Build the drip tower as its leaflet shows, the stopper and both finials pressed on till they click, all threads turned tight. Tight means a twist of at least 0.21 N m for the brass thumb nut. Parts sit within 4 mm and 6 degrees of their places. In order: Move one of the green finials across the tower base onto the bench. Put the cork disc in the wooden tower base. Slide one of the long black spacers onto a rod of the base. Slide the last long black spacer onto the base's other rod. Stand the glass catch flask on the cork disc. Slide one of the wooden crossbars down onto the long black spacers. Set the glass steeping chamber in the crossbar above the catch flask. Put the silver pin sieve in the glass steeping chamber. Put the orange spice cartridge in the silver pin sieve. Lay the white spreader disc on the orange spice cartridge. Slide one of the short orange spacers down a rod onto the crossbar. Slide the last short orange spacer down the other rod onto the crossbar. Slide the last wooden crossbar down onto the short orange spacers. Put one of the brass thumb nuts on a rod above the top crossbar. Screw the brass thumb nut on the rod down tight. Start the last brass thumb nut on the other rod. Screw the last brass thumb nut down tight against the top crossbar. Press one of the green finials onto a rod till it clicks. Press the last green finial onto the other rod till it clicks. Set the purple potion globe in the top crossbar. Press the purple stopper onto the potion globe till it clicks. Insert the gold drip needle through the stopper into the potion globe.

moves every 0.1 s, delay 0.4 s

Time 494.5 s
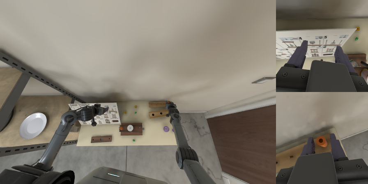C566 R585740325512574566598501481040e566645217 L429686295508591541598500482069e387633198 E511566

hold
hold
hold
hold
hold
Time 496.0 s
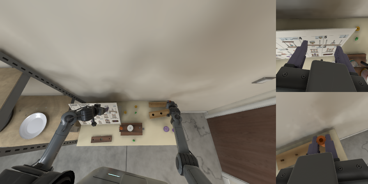C566 R584730324512574566598501481018e566647210 L429686295508591541598500482069e387633198 E511566

R465472472500496500500
R465473472501496500500
R465473472501497500500
R464473471500497500500
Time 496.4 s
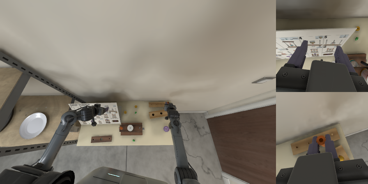C566 R570715313509575566599500486018e561649189 L429686295508591541598500482069e387633198 E511566

R464473471500497500500
R465473472500497500500
R465473472500497500500
R465473472500497499500
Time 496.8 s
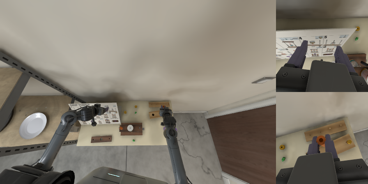C566 R555703300505574567600501492018e557648174 L429686295508591541598500482069e387633198 E511566

R465473471500497499500e488492479
R465473471500497500500e485492480
R464473472500497500500e482491482
R465473472500497500500e479490483
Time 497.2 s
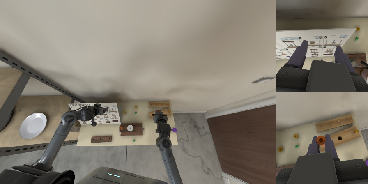C566 R541692288503574567600501496018e555645165 L429686295508591541598500482069e387633198 E511566

R464474471500497500500e475488483
R464475471500496500500e473486482
R465478472500497499500e475484482
R468482474500497499500e479484483
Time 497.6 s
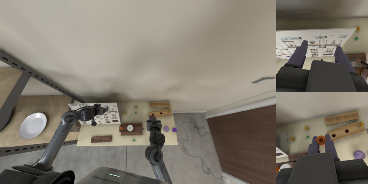C566 R526680275499574567600500501018e549642156 L429686295508591541598500482069e387633198 E511566

R476490481500498500500
R486498489
R493504495
R497508497500499500500
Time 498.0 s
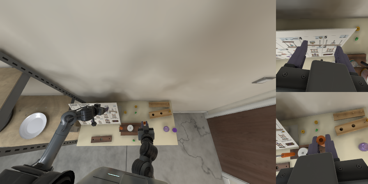C566 R509668261496574567600500506018e536634146 L429686295508591541598500482069e387633198 E511566

R499507499
hold
hold
hold
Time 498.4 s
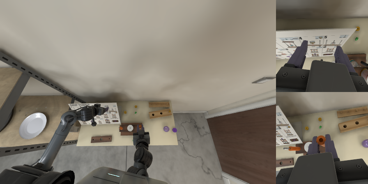C566 R505669258495574567600500507018e536632143 L429686295508591541598500482069e387633198 E511566

R500504500
R500508500
R500508500
R500506500
R500505500
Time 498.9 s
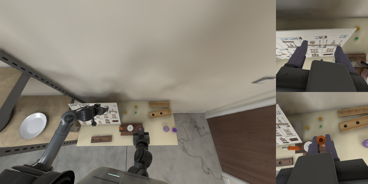C566 R505670258495574567600500508018e537632143 L429686295508591541598500482069e387633198 E511566

R500505500
hold
hold
hold
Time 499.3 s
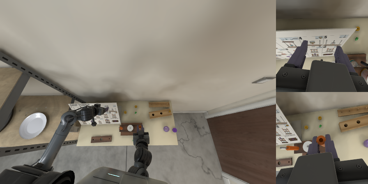C566 R505673258495574567600500508018e539633144 L429686295508591541598500482069e387633198 E511566

R500510500
R500521500
R500531500
R500539500
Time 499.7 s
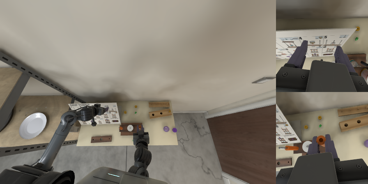C566 R505674258495574567600500508018e540633144 L429686295508591541598500482069e387633198 E511566

R500544500
R500542500
R500532499
R500520499
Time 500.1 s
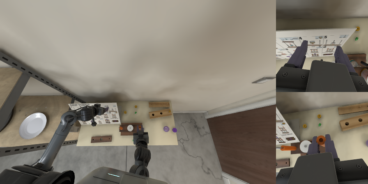C566 R505685258495574567600500507018e545635145 L429686295508591541598500482069e387633198 E511566

R500513500
R500509500
R500505500
hold
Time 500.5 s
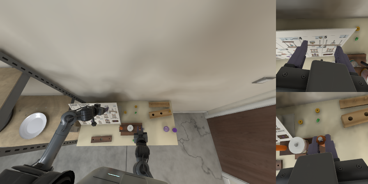C566 R505701258495574567600500507018e549638148 L429686295508591541598500482069e387633198 E511566

hold
hold
R500500500500500500515 L498507492499493500507
L495515484497487501500
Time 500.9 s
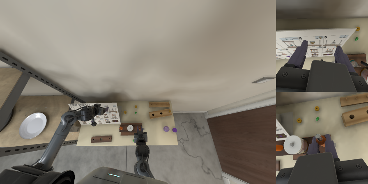C566 R505704258495574567600500508018e549638149 L429686295508591541598500482069e387633198 E511566

L494519479496484501500
R500500500 L493518480496483500500
L493519478496483500500
L493519478496482500500
L493519478496482499500
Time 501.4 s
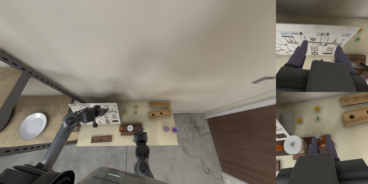C566 R505704258495574567600500508018e549638149 L428689291504592540600500491069e389633194 E511566

R500498499 L494519478496483499500
R500491492 L494518478496483499500
R502484485 L494518478497483499500
R507482481499501500500 L495519478497483498500
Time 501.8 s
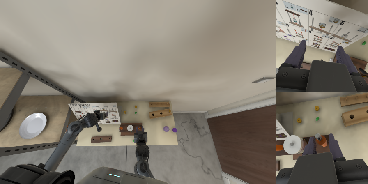C566 R505704258495574567600500508033e549638149 L425699281493594532598500521076e390631185 E511566

R514485482497503500500 L494519479496483498500
R528494487496504500500 L495519479496482498500
R542503493495505500500 L496519478497483498500
R549507497493506500500 L496519478497483497500
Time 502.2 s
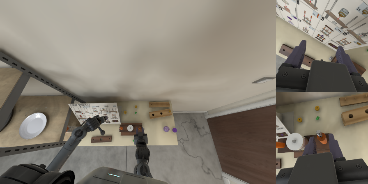C566 R505701254495574567600500508033e550636145 L423706272488596525590500543076e390629181 E511566

R551506499493506500500 L495519479497483497500
R552505501493506500500 L495519479497483497500e516501488
R551505501493506500500 L496519479498483497500e517501488
R550505502493506500500 L496519480498482497500e521502487
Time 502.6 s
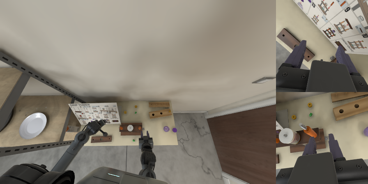C566 R517698248498578563600500502033e556632140 L420714263486598517576500565076e395629176 E511566

R552506501493506500500 L496519479498482496500e524502488
R551506500494506501500 L495518479498483496500e525501488
R547506498494505501500 L495518478498483496500
R537506497495504501500 L496518478499483497500
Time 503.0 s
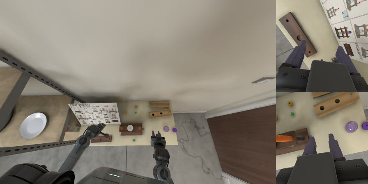C566 R542701249504585552600500492033e569631140 L418724252487599508553500585076e406630169 E511566

R525504498496503501500 L496518479499483497500
R512502498 L495519480499483496500
L496519482500483496500
L498519485500485496500
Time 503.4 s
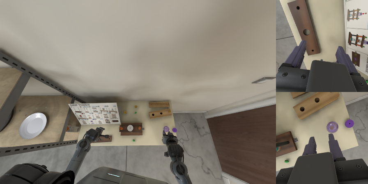C566 R561703249507589545599500484033e577629140 L416731244492600503532500595076e415631165 E511566

L498517490500487497500
L499510496500492498500
hold
hold
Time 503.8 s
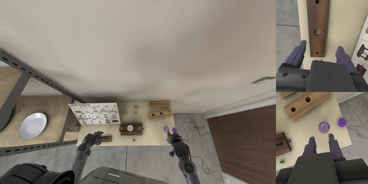C566 R568704248508591541598500482033e578629139 L415741234498600500503500600076e427632163 E511566

hold
L500509500500501501500
L501519500
L501523501
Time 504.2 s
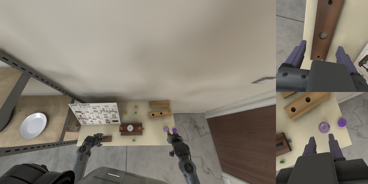C566 R568704248508591541598500482033e578629139 L414745232500600500493500600076e430633164 E511566

L501522501e493507512
L500517500
L500511500
L501506499
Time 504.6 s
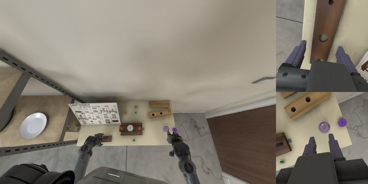C566 R568704248508591541598500482033e578629139 L414750232500600500494500600076e428634166 E511566

L500502500
hold
L500500500500500500460
L500500500500500500460
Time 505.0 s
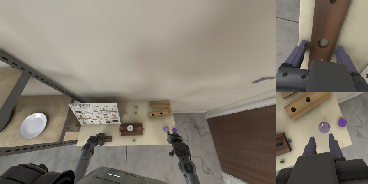C566 R568704248508591541598500482033e578629139 L415757232500600500494500600076e426637171 E511566

L500500500500500500460
hold
L500500500500500500460
L500500500500500500460
L500500500500500500490
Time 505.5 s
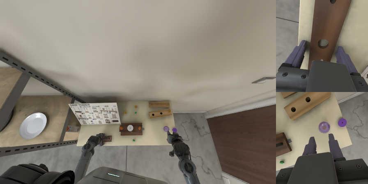C566 R568704248508591541598500482033e578629139 L415757232500600500494500600076e426637171 E511566

L500500500500500500490
L500500500500500500490
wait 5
L501488500
L502476501
L508465501
L516458502500501500500
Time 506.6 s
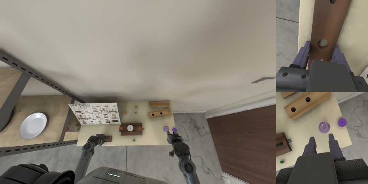C566 R568704248508591541598500482033e578629139 L415757232500600500494500600056e426637171 E511566

L525456502e508485478
L530458503e505485481
L534460503e500485483
L536461502500501500500e491486486
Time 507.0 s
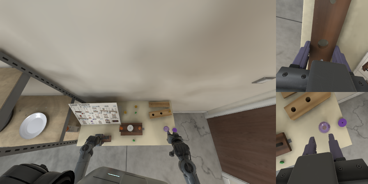C566 R568704248508591541598500482033e578629139 L417745233499600500494500600056e430632163 E511566

L537461502e477489491
L537462503e461493501
L538463504e444500517
L539463504500501499500e431507539
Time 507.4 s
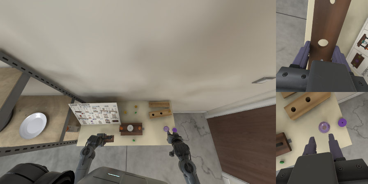C566 R568704248508591541598500482033e578629139 L428729234499600500495500600056e431627156 E511566

L540464505e431514561
L540465506e448517574
L540466508499501500500
L540467511
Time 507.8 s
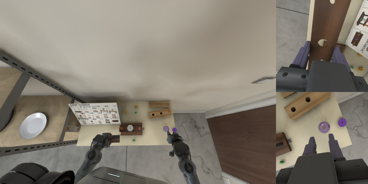C566 R568704248508591541598500482033e578629139 L447710236499600500496500600056e404625163 E511566

L541469516
L542472520
L542476526
L539483531500501500500
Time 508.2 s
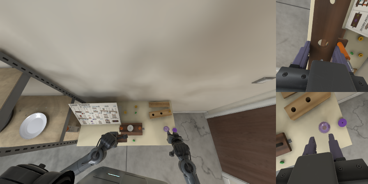C566 R568704248508591541598500482033e578629139 L462696238499600500497500600056e389631188 E511566

L531493529
L522502524
L511509514
L504511506
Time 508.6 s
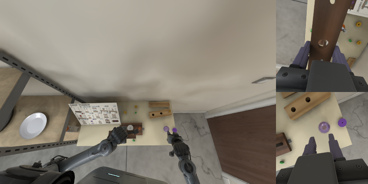C566 R568704248508591541598500482033e578629139 L481683248499600500498500600056e406644208 E511566

L500507501
hold
hold
hold
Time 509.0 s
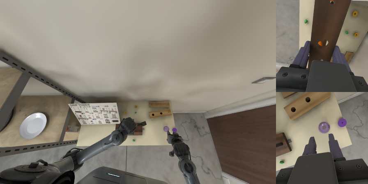C566 R568704248508591541598500482033e578629139 L489685256499600500498500600056e414647211 E511566

L500504500
L500508501500501499500
L500509500
L500507500
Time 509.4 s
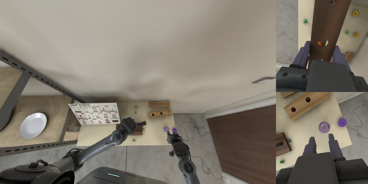C566 R568704248508591541598500482033e578629139 L489686256499600500498500600056e414647210 E511566

hold
hold
L500500500
hold
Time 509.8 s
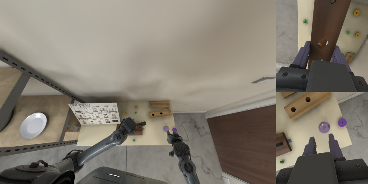C566 R568704248508591541598500482033e578629139 L489689256500600500499500600056e414647209 E511566

L500501500
L500508500
L500515500
L500516500
L500513500
L500510500
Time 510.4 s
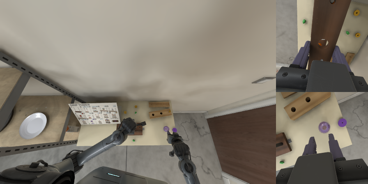C566 R568704248508591541598500482033e578629139 L489690257500600500499500600056e414647208 E511566

L500508500
L500504500
hold
L500501500
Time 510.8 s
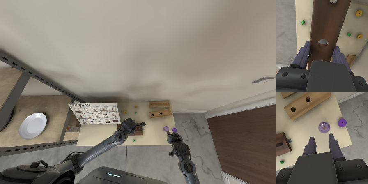C566 R568704248508591541598500482033e578629139 L489697257500600500499500600056e415647206 E511566

hold
L500501500500500500514
hold
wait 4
L500498500500500500481
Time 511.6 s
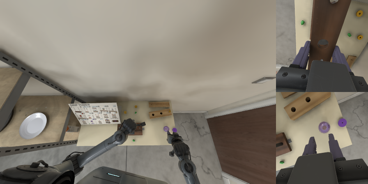C566 R568704248508591541598500482033e578629139 L489698257500600500499500600056e415647206 E511566

L500487500
L500476502
L499473511500501502500
L497477523500501505500
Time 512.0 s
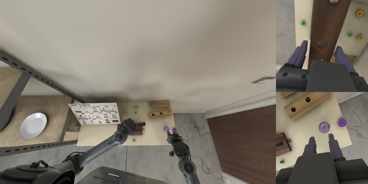C566 R568704248508591541598500482033e578629139 L489698257500600500499500600070e415647206 E511566

L495491537500501506500
L493508546500502507500
L492521547500502507500
L492529545500502507500
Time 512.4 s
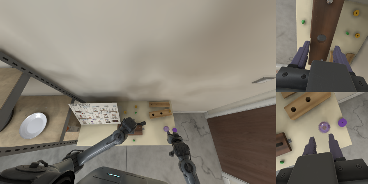C566 R568704248508591541598500482033e578629139 L489689260498600500500500600051e416647213 E511566

L491537539501502507500
L490542533501502507500
L487546527501502507500
L486548522501502507500
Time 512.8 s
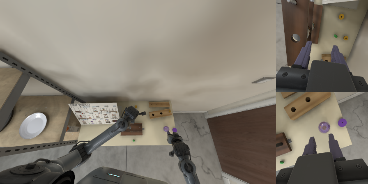C566 R568704248508591541598500482033e578629139 L485694279488599500502500600051e425648223 E511566

L484550516501502507500
L483551512501503506500
L481551509501503506500
L481548507502502506500
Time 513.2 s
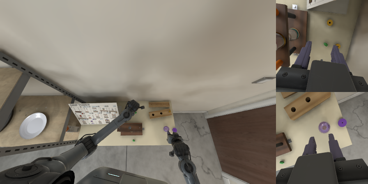C566 R568704248508591541598500482033e578629139 L480712293476597501505501600051e430648231 E511566

L485538504502501505500
L489526502501501503500e507498509
L494513501
hold
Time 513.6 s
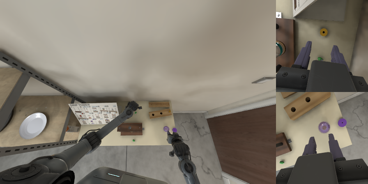C566 R568704248508591541598500482033e578629139 L473735298467594502509501600051e436647237 E511566

L500501499500500500500
hold
hold
L497508501
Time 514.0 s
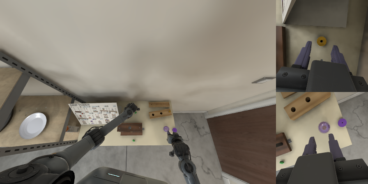C566 R568704248508591541598500482033e578629139 L469744299463593504510500600051e438646239 E511566

L494517501
L492520501
L492519501
L494516500
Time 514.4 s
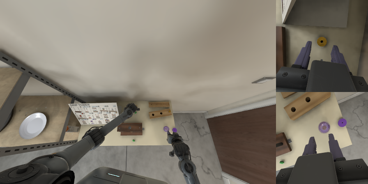C566 R568704248508591541598500482033e578629139 L469744299463593504510500600051e438646239 E511566

L496511501
hold
L499501500
hold
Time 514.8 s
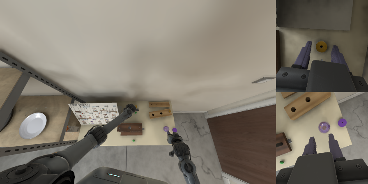C566 R568704248508591541598500482033e578629139 L465753299462593503510500600051e444644243 E511566

L500500500500500500460
L500500500500500500460
L500500500500500500460
L500500500500500500460
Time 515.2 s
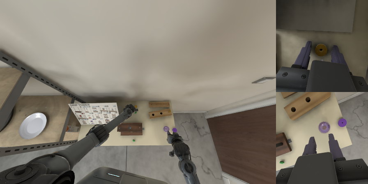C566 R568704248508591541598500482033e578629139 L464755299463593504510500600051e445644243 E511566

L500500500500500500467
hold
hold
hold
